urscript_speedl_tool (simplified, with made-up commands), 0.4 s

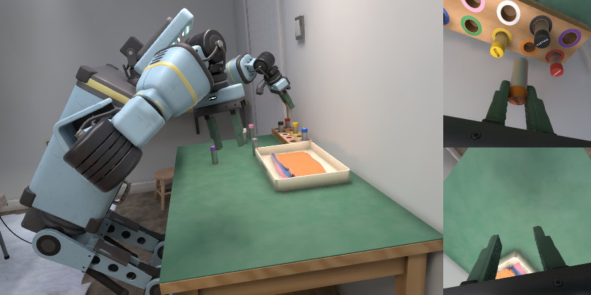R -4 191 705, 15 99 -6, -91 16 38, 45. L 261 233 1349, 47 88 11, -23 0 97, 22. Base. Camera 1178, -3 27 96, 99 11 0

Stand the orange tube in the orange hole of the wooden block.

right: speedl(in_tool([0.000, 0.000, 0.000, 0.00, 0.00, 0.00]), a=5)
right: rq_move(151)
left: speedl(in_tool([0.020, 0.031, 0.088, -0.02, 0.00, -0.05]), a=5)
left: rq_move(214)
set_base([0.000, 0.000, 0.000])
